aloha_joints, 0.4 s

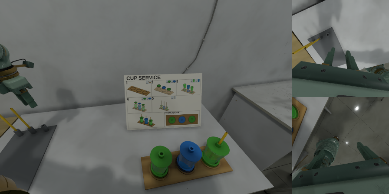R joints 65 83 -33 141 154 -136 111, 323 -335 236, 0 -1 -100, -4 -100 1, 102. L joints 105 109 -79 96 139 -130 40, 289 631 232, 1 -2 -100, 9 -100 2, 34. Torso joints 247. Base. Head 27 37. Camera 182 40 540, 71 36 -60, 46 -89 0
[1.832, 1.899, -1.384, 1.681, 2.422, -2.268, 0.693, 0.31, 1.132, 1.447, -0.572, 2.456, 2.684, -2.370, 1.935, 0.93, 0.247, 0.000, 0.000, 0.000, 0.473, 0.648]

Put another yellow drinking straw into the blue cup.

[1.873, 1.849, -1.406, 1.293, 2.309, -2.267, 0.331, 0.31, 1.137, 1.447, -0.572, 2.456, 2.690, -2.375, 1.939, 0.93, 0.246, 0.000, 0.000, 0.000, 0.473, 0.648]
